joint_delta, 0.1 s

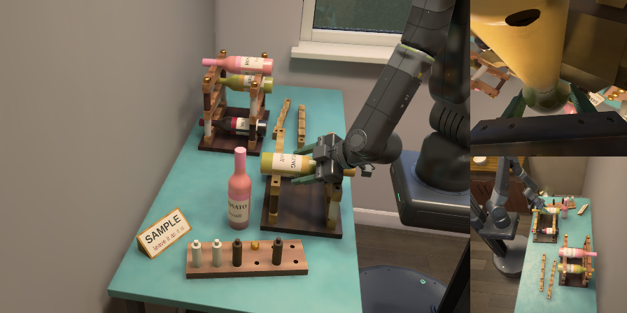R joints -41 37 116 85 -47 -72, 447 111 156, 75 -32 -58, -3 86 -51, 70. Torso joints 486. Base. Camera 452 985 757, 15 -82 -55, -98 -19 1

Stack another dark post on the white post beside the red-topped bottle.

R486484506523493486500 B500500500
